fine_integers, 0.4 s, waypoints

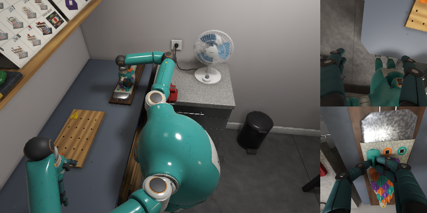R 280 -589 75, -3 -11 -99, 98 -20 0, 12, tips 0 -16 146, 12 14 147, -12 10 145. L 400 189 283, 0 0 -100, 0 -100 0, 126, tips 0 75 145, 12 -74 147, -12 -74 147. Base. Camera 53 495 1002, 0 -69 -73, -100 2 -2
27984,-58887,7483,23736,19452,-1394,1170,0,-1650,14569,1151,1441,14652,-1151,1021,14521,39951,18908,28265,31405,-15,20,12610,0,7514,14544,1151,-7404,14655,-1152,-7404,14655,0,0,0

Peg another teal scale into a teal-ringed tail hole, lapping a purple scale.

28837,-57716,9244,23710,19458,-1379,1584,0,-1658,14564,1152,1440,14656,-1151,1734,14706,39985,18901,28243,31406,-15,13,12610,0,7515,14544,1152,-7404,14655,-1152,-7404,14655,7,-3,1
